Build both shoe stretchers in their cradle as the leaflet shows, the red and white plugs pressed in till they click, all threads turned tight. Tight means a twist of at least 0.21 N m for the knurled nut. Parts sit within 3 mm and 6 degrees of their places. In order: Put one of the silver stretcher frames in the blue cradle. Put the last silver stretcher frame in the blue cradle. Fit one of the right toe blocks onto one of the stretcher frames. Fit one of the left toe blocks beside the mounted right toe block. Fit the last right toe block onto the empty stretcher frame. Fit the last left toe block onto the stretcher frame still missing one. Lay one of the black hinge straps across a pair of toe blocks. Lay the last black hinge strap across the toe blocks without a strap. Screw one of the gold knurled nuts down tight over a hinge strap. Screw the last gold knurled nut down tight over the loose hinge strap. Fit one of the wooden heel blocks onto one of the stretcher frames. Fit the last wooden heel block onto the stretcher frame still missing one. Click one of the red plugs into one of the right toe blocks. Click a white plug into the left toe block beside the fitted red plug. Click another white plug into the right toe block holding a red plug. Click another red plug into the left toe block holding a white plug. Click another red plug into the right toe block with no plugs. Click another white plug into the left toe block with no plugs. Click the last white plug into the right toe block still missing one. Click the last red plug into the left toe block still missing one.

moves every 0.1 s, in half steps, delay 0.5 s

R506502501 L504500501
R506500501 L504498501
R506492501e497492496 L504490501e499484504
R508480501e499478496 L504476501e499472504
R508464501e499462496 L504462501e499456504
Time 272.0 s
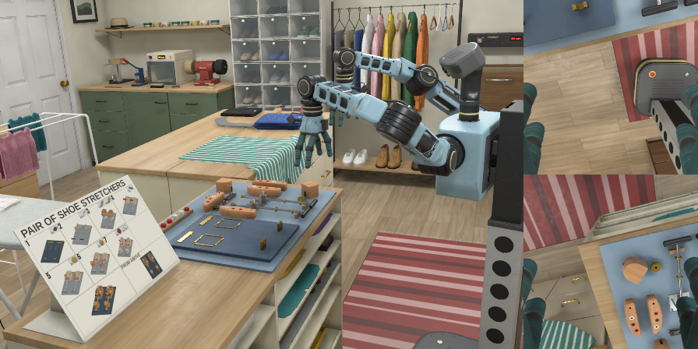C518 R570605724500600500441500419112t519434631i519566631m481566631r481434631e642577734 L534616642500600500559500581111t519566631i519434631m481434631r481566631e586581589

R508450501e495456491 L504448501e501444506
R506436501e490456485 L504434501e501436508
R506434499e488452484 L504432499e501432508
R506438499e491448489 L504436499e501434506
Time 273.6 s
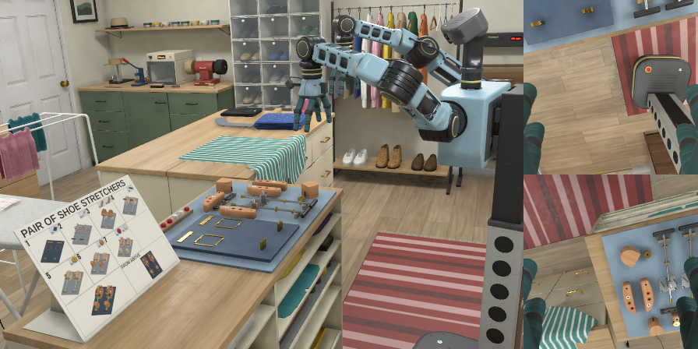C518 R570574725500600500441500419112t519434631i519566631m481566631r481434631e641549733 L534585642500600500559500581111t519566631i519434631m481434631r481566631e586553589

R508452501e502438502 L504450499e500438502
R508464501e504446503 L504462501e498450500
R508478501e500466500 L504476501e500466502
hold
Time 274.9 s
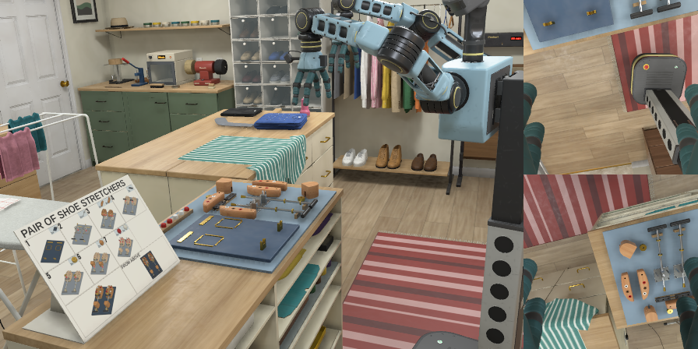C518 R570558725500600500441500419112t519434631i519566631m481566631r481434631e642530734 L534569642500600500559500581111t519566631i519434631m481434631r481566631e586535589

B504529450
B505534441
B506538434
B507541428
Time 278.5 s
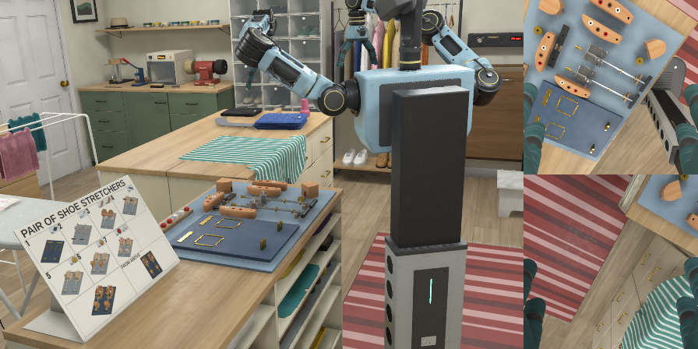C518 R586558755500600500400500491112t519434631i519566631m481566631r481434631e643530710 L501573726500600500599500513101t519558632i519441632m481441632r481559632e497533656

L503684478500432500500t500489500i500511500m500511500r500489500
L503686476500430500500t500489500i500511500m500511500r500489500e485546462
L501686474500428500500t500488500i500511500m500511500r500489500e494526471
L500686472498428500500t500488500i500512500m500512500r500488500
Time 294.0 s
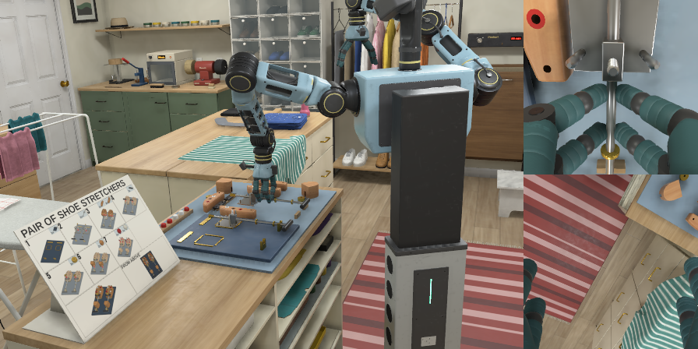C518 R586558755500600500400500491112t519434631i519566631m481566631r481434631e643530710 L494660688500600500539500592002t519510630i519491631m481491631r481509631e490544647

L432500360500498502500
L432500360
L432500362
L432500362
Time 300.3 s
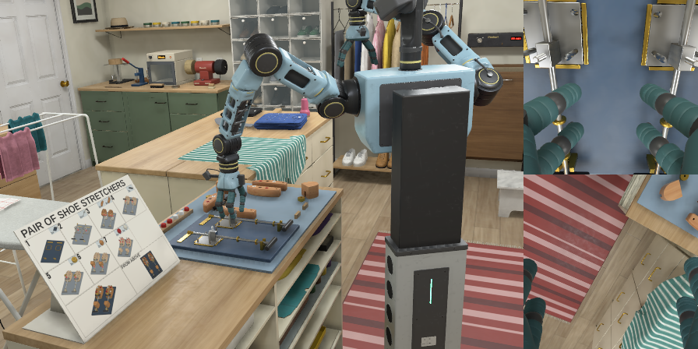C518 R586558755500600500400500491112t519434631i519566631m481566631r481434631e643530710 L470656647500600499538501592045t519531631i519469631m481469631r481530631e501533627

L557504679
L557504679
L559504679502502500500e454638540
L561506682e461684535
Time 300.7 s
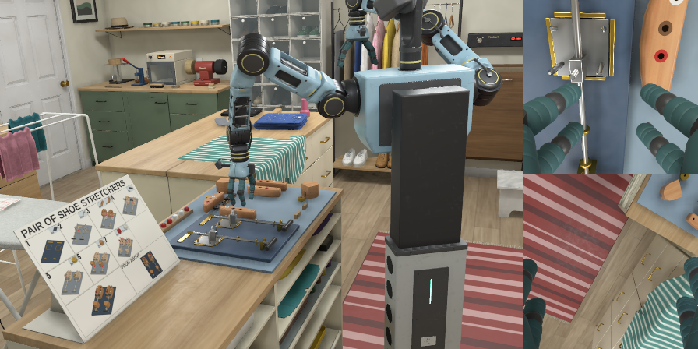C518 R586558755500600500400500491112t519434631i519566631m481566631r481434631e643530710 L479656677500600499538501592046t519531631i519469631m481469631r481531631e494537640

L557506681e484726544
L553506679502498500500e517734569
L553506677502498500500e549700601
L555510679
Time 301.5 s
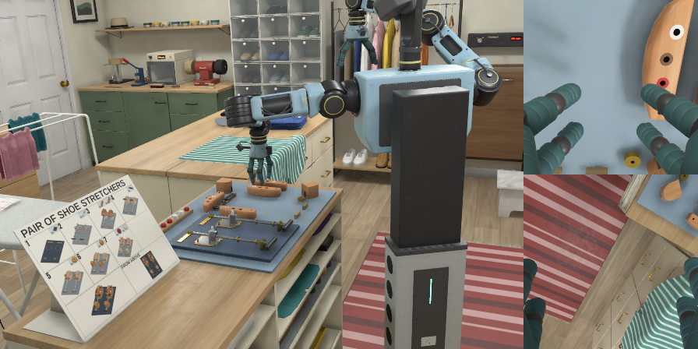C518 R586558755500600500400500491112t519434631i519566631m481566631r481434631e643530710 L493656731501600499538500592046t519531631i519469631m481469631r481531631e487592659

L507534521
L503524508
hold
hold
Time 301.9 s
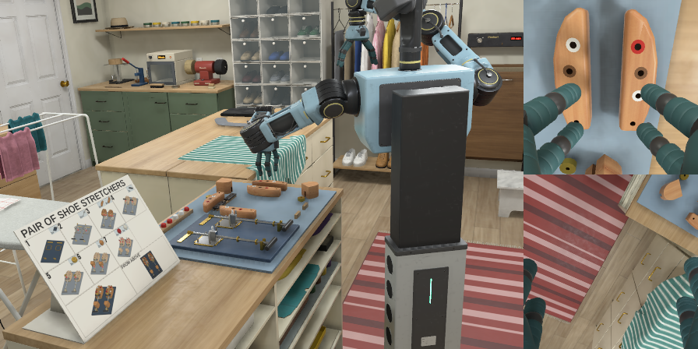C518 R586558755500600500400500491112t519434631i519566631m481566631r481434631e643530710 L500659752501600499537501593046t519531631i519469631m481469631r481531631e499605679

hold
hold
hold
hold
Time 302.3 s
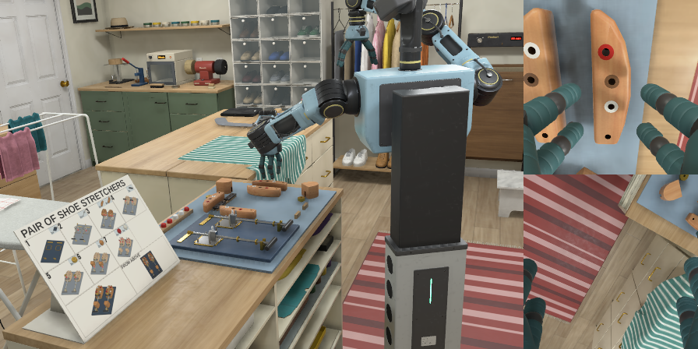C518 R586558755500600500400500491112t519434631i519566631m481566631r481434631e643530709 L501663754500600500538500592046t519531631i519469631m481469631r481531631e500607681

hold
L500506502
hold
hold
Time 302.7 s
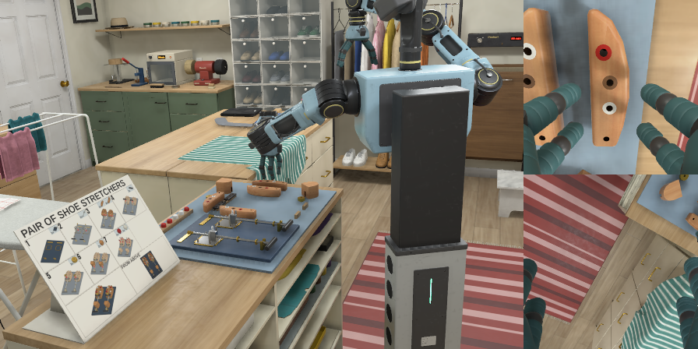C518 R586558755500600500400500491112t519434631i519566631m481566631r481434631e643530710 L501663754500600500538500592046t519531631i519469631m481469631r481531631e500607681

hold
hold
L502520502
L502536502500502500500
L502544502
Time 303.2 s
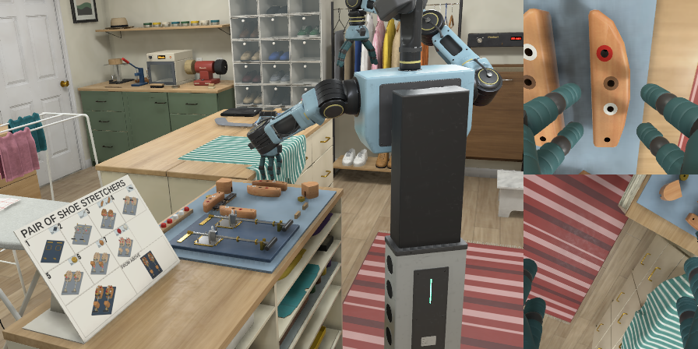C518 R586558755500600500400500491112t519434631i519566631m481566631r481434631e643530710 L501664754500600500538500592046t519531631i519469631m481469631r481531631e500607681

L501540504
L501532504
L501526504
L502520502
L502514502
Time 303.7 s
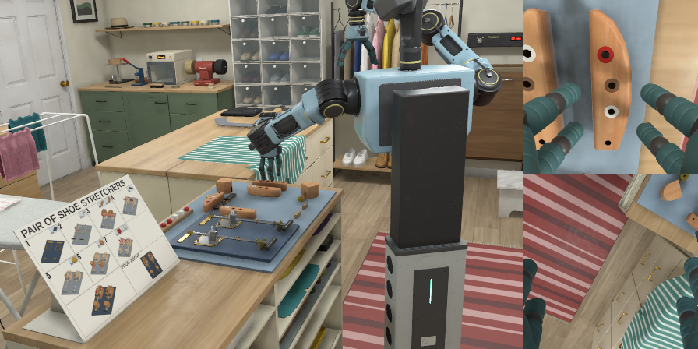C518 R586558755500600500400500491112t519434631i519566631m481566631r481434631e643530710 L501667754500600500539500592046t519531631i519469631m481469631r481531631e501608681

hold
L501506504
hold
Lt500489500i500511500m500511500r500489500
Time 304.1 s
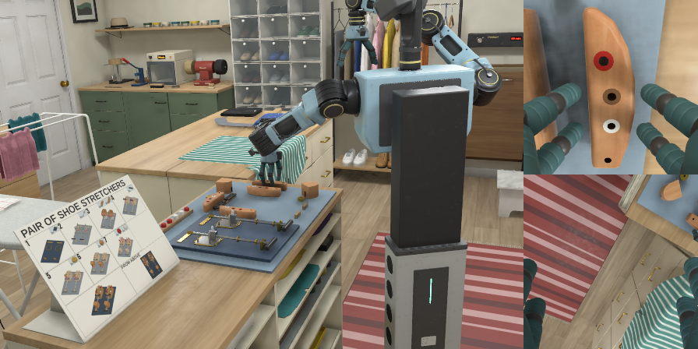C518 R586558755500600500400500491112t519434631i519566631m481566631r481434631e643530710 L501671754500600500539500592046t519531631i519469631m481469631r481531631e502609681

Lt500495499i500506499m500507499r500494499
Lt500496500i500504500m500504500r500497500
Lt500496499i500504499m500504499r500496499
Lt500489497i500514496m500514496r500486496
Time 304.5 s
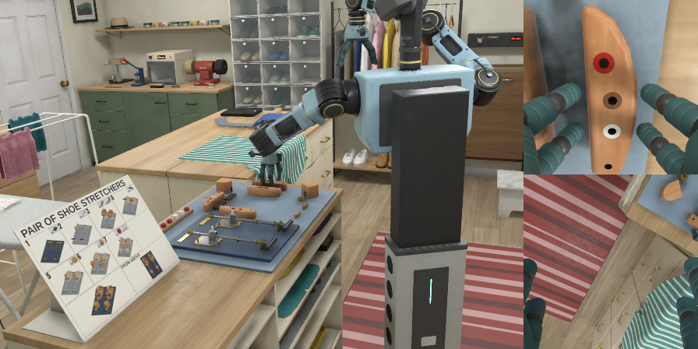C518 R586558755500600500400500491112t519434631i519566631m481566631r481434631e643530710 L501672754500600500539500592045t519531631i519469631m481469631r481530631e502609681

Lt500484495i500523493m500523493r500477493
Lt500483494i500526490m500526490r500476491
Lm500525491
hold
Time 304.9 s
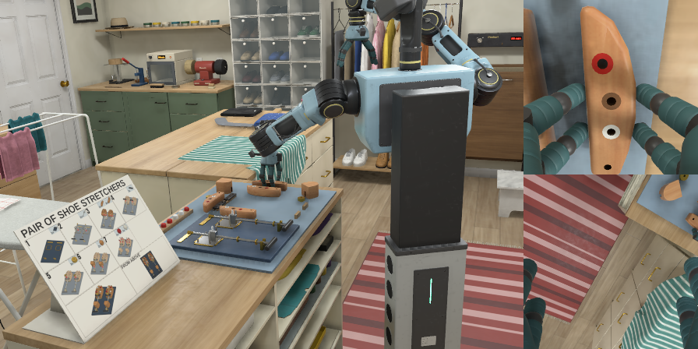C518 R586558755500600500400500491112t519434631i519566631m481566631r481434631e643530710 L501672754500600500539500592035t519525631i519474631m481474631r481526631e502609681

Lt500484495
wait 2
L502492502
L502478502
L501456504
L500436502
L493414489
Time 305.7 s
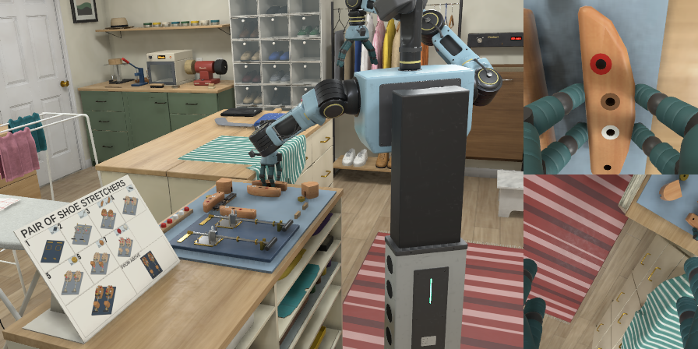C518 R586558755500600500400500491112t519434631i519566631m481566631r481434631e643530710 L501672754500600500539500592032t519523630i519475631m481475631r481523630e502609681

L484400468
L461420426
L440452389
L425482363
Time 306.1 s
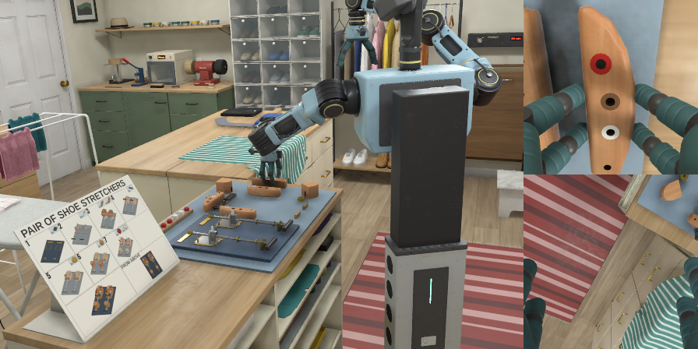C518 R586558755500600500400500491112t519434631i519566631m481566631r481434631e643530710 L500667754500600500539500592032t519523630i519475631m481475631r481523630e501607681

L421496352496502499500
L425498351
L427496349494504499500
L425494349
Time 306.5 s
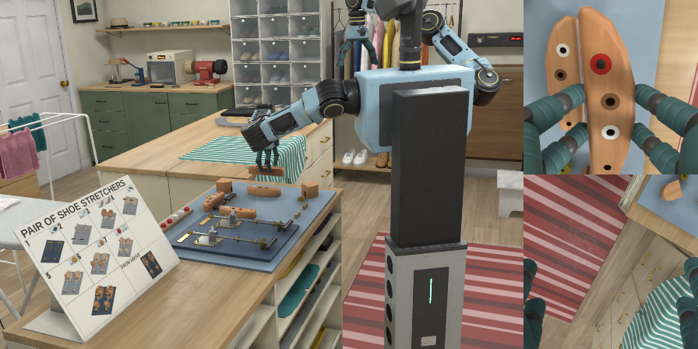C518 R586558755500600500400500491112t519434631i519566631m481566631r481434631e643530710 L494653742500600501539499592032t519523630i519475631m481476631r481523630e493600671

L420496346
L412496343
L408496341
L410498341
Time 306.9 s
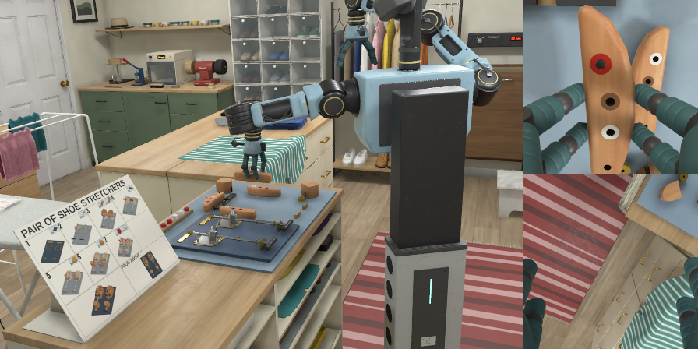C518 R586558754500600500400500491112t519434631i519566631m481566631r481434631e643530710 L483653721500600501540499592032t519523630i519475631m481476631r481523630e483574652

L416500346498498502500
L434504374
L454510409
L477518448
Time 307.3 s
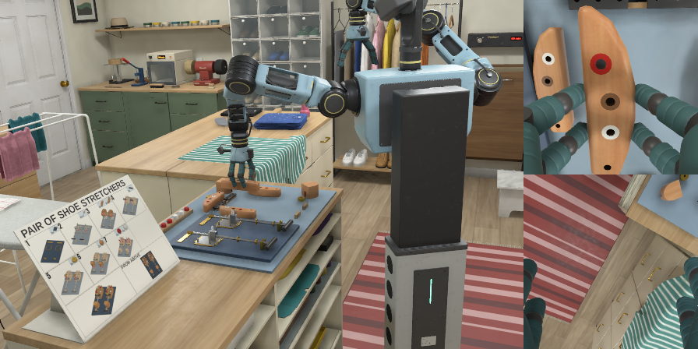C518 R586558755500600500400500491112t519434631i519566631m481566631r481434631e643530710 L469653694500600500541500591032t519523630i519475631m481476631r481523630e489546646

L491524477
L499520494
hold
hold
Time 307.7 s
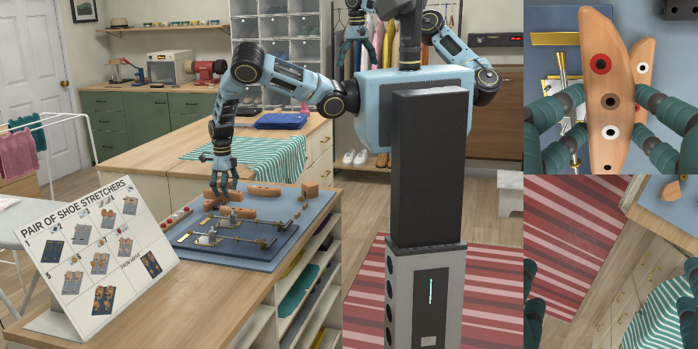C518 R586558754500600500400500491112t519434631i519566631m481566631r481434631e643530710 L459653675500600500540500592032t519523630i519475631m481476631r481523630e493540638

hold
hold
hold
hold
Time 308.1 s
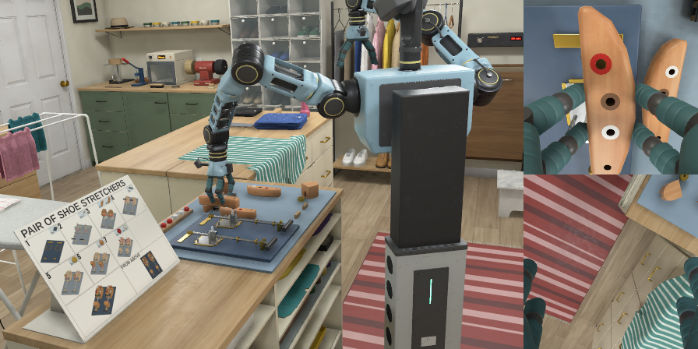C518 R586558755500600500400500491112t519434631i519566631m481566631r481434631e643530710 L458656672500600499540501592032t519523630i519475631m481476631r481523630e492542638

hold
L505500507
hold
hold
hold
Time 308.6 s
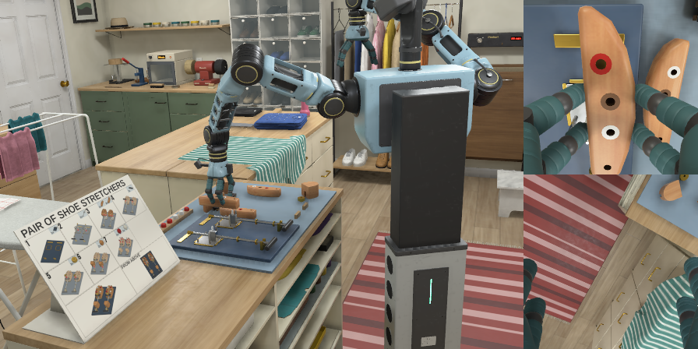C518 R586558755500600500400500491112t519434631i519566631m481566631r481434631e643530710 L458656672500600499540501592032t519523630i519475631m481476631r481523630e492542638

hold
L506508503
L506516503
L506522503
L503524504
L503524504
L503522504
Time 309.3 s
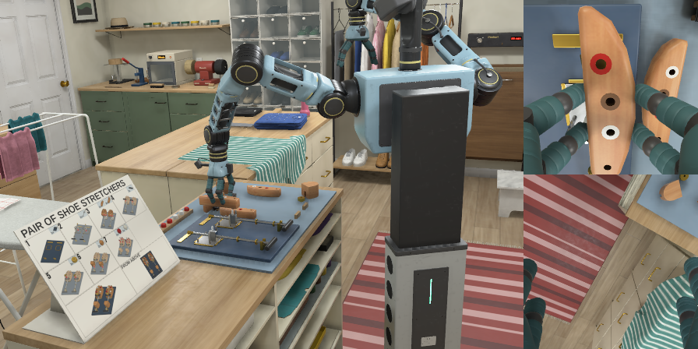C518 R586558755500600500400500491112t519434631i519566631m481566631r481434631e643530710 L458656672500600499540501592032t519523630i519475631m481476631r481523630e492542638

hold
hold
hold
hold
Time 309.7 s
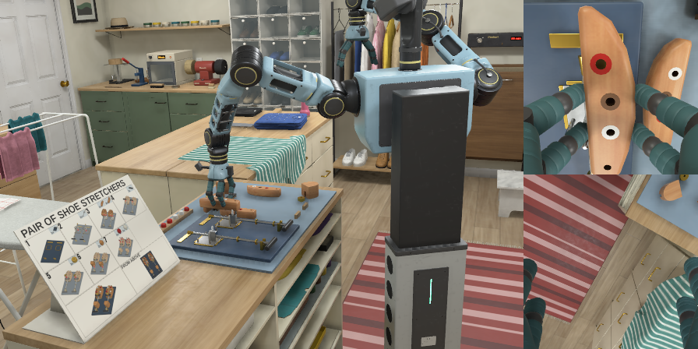C518 R586558755500600500400500491112t519434631i519566631m481566631r481434631e643530710 L458659672500600499540501592032t519523630i519475631m481476631r481523630e491544639

L506512503
L504522503
L504528503498500500500
L503528504t500489497i500520493m500519493r500482494
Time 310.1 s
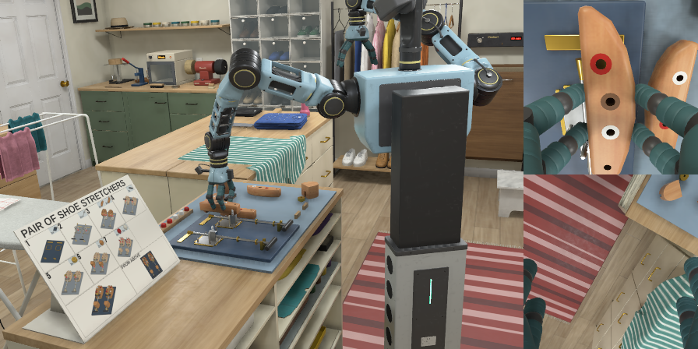C518 R586558755500600500400500491112t519434631i519566631m481566631r481434631e643530710 L458661672500600499540501592032t519523630i519475631m481476631r481523630e490545640

Lt500496499i500507498m500507498r500494498
Lt500501500i500499500m500499500r500501500
Lt500503500i500497500m500497500r500503500
Lt500503500i500497500m500497500r500503500
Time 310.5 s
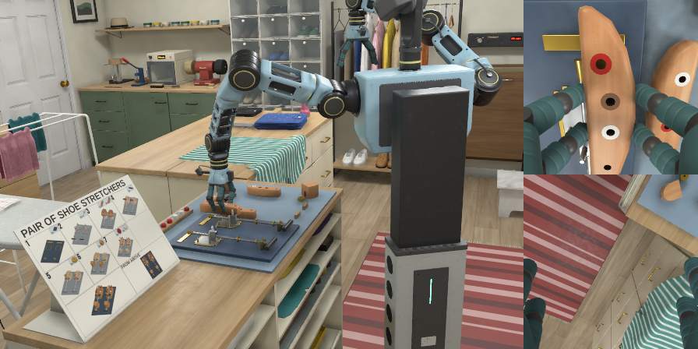C518 R586558755500600500400500491112t519434631i519566631m481566631r481434631e643530710 L458664672500600499540501592032t519523630i519475631m481476631r481523630e490547640

hold
Li500499500
Lt500501500r500501500
L505498505t500501500r500501500
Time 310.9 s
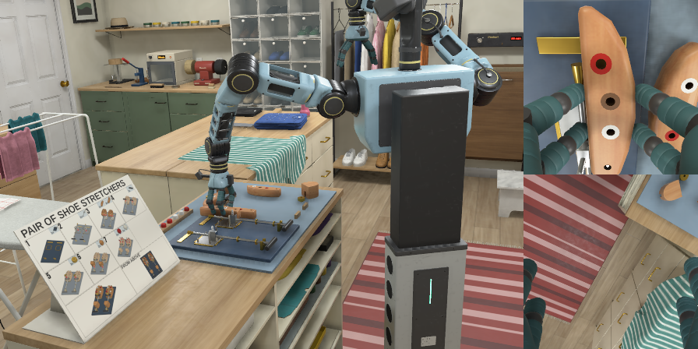C518 R586558755500600500400500491112t519434631i519566631m481566631r481434631e643530710 L458666672500600498540502592036t519526631i519473631m481473631r481526631e489548641

L505488505
L506478503t500501500
L506470503
L505468505t500503500i500498500m500497500r500503500
L512476520
L521488539m500498500
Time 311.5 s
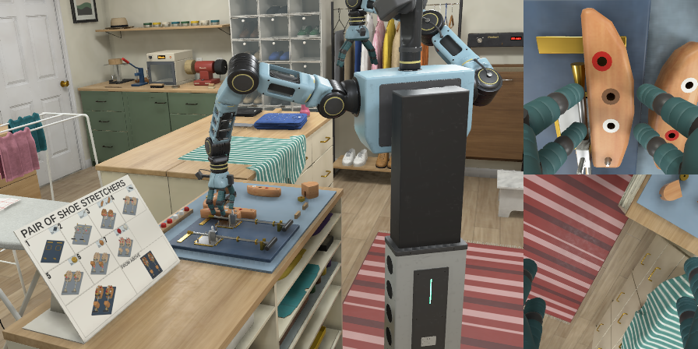C518 R586558755500600500400500491112t519434631i519566631m481566631r481434631e643530710 L458665672500600498540502592040t519528631i519471631m481472631r481528631e489548641

L541496574
L560502607e485528518
L577502633502498500500
L586502645
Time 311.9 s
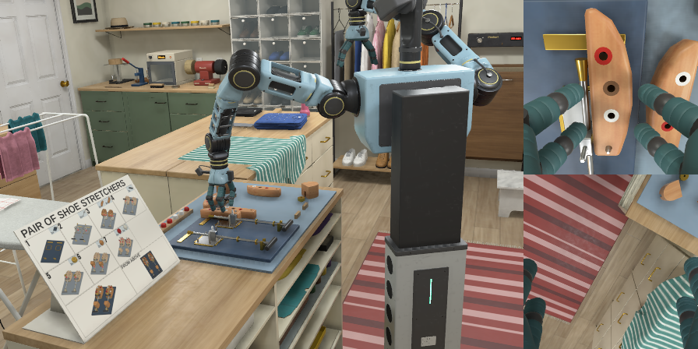C518 R586558755500600500400500491112t519434631i519566631m481566631r481434631e643530710 L458660672500600498540502592044t519530631i519470631m481470631r481530631e491544640

L587502649
L589504651
L589504651
L587506651
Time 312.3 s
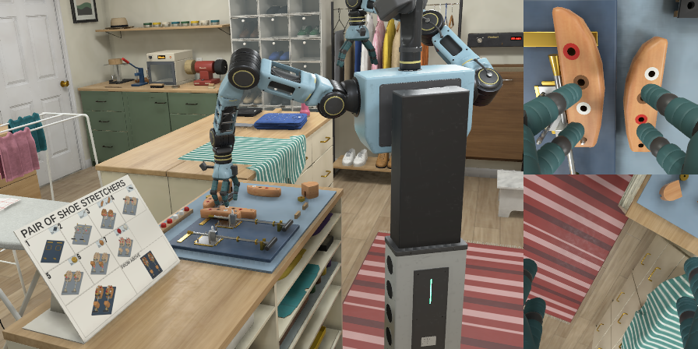C518 R586558755500600500400500491112t519434631i519566631m481566631r481434631e643530710 L465660685500600498540502592045t519531631i519470631m481469631r481531631e489547644

L585504650e501674538
L582506644504498501500e521670557
L571508622
L554514592
